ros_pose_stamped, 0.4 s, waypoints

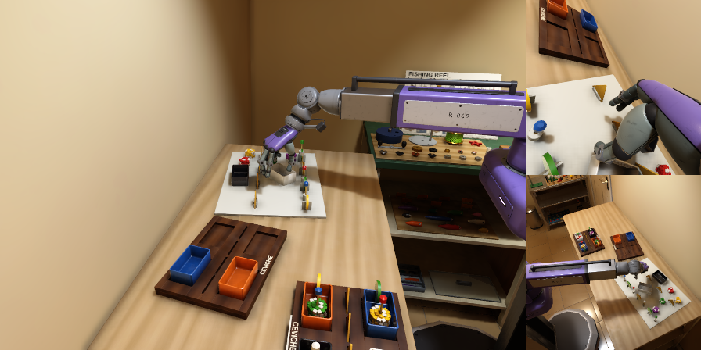R 709 -55 85, 1 1 -100, 76 65 1, 65, tips 15 7 122, 24 88 123, 6 88 123, -9 31 78, -18 32 70. Base. Camera 522 957 599, 20 -87 -46, -97 -23 1
pose: {position: {x: 0.7094, y: -0.0547, z: 0.0855}, orientation: {x: 0.418, y: 0.909, z: 0.006, w: 0.003}}
gripper: {position: 0.0654}
thumb: {thumb_x: 0.0151, thumb_y: 0.0074, thumb_z: 0.1225}
index: {index_x: 0.0240, index_y: 0.0877, index_z: 0.1231}
middle: {middle_x: 0.0064, middle_y: 0.0880, middle_z: 0.1231}
ring: {ring_x: -0.0091, ring_y: 0.0313, ring_z: 0.0784}
little: {little_x: -0.0183, little_y: 0.0321, little_z: 0.0700}
base: {forward: 0.0000, left: 0.0000, turn_left: 0.000}

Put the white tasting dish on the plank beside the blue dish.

pose: {position: {x: 0.7088, y: -0.1387, z: 0.0714}, orientation: {x: 0.352, y: 0.936, z: 0.003, w: 0.001}}
gripper: {position: 0.0652}
thumb: {thumb_x: 0.0153, thumb_y: 0.0075, thumb_z: 0.1225}
index: {index_x: 0.0240, index_y: 0.0879, index_z: 0.1232}
middle: {middle_x: 0.0063, middle_y: 0.0875, middle_z: 0.1232}
ring: {ring_x: -0.0087, ring_y: 0.0310, ring_z: 0.0771}
little: {little_x: -0.0178, little_y: 0.0325, little_z: 0.0700}
base: {forward: 0.0001, left: 0.0003, turn_left: 0.000}
